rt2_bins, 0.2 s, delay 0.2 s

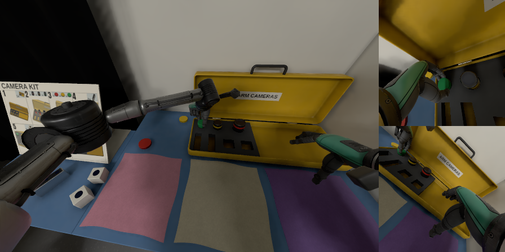R 438 -287 868, 21 5 -98, 96 15 21, 96, tips 15 -12 123, 21 106 124, 4 106 125, -13 107 122, -28 104 102. L 635 27 817, -5 -2 -100, -94 -34 5, 30, tips 17 -24 124, 23 -68 125, 6 -70 125, -10 -43 56, -22 -42 51. Base. Head 8 30. Camera 191 13 1207, 72 12 -69, 14 -99 -3

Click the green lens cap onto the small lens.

0 128 128 128 128 128 128 0 128 128 128 128 128 128 128 128 128 128 128 128 128 128 128 128 128 129 128 128 128 217 128 128 128 128 128 128 128 128 128 128 128 128 128 128 128 128 128 128 128 128
